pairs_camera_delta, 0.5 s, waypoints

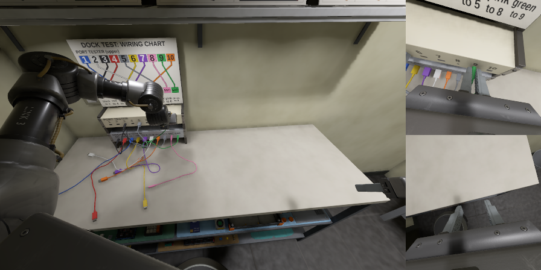R 504 157 433, -2 36 93, 100 -4 4, 50. L -180 -65 745, -6 5 100, 100 -6 7, 9. Base. Camera 656, 0 -73 -68

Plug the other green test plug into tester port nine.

R: position x=+0 y=-1 z=+2 rotation rx=-0.1 ry=+0.0 rz=+0.0 | L: position x=+0 y=-1 z=+1 rotation rx=+0.1 ry=+0.0 rz=+0.0 grip=-4 | base forward=+0 left=+0 turn_left=+0.0
